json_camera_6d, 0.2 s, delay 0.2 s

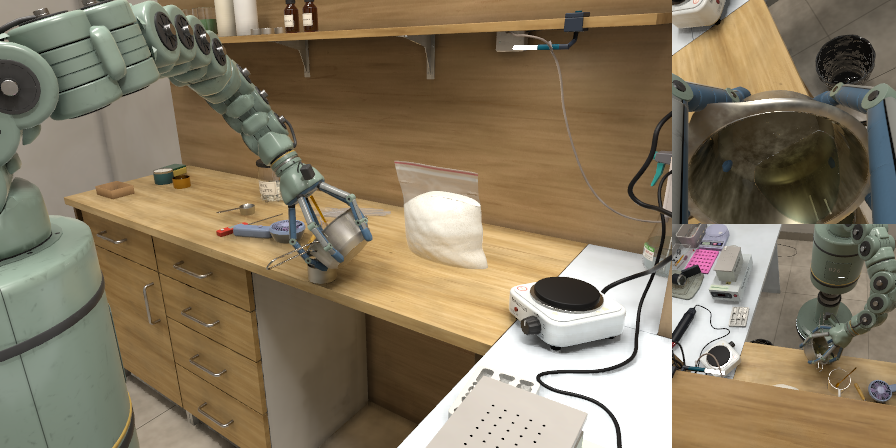R 20 53 1043, 57 82 -3, -64 47 61, 104, tips 0 -61 191, 49 -16 192, 31 43 190, -36 49 190, -58 -19 191. Camera 485, -5 -94 -34
{"arm": {"position": [0.020, 0.053, 1.043], "rotation": [-0.513, 0.327, -0.794, -0.642, 0.467, 0.608], "gripper": 0.104, "thumb": [0.000, -0.061, 0.191], "index": [0.049, -0.016, 0.192], "middle": [0.031, 0.043, 0.190], "ring": [-0.036, 0.049, 0.190], "little": [-0.058, -0.019, 0.191]}}

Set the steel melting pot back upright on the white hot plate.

{"arm": {"position": [0.023, 0.055, 1.041], "rotation": [-0.514, 0.334, -0.790, -0.701, 0.366, 0.612], "gripper": 0.089, "thumb": [0.000, -0.042, 0.190], "index": [0.022, -0.007, 0.186], "middle": [0.014, 0.019, 0.186], "ring": [-0.025, 0.035, 0.190], "little": [-0.035, -0.012, 0.189]}}
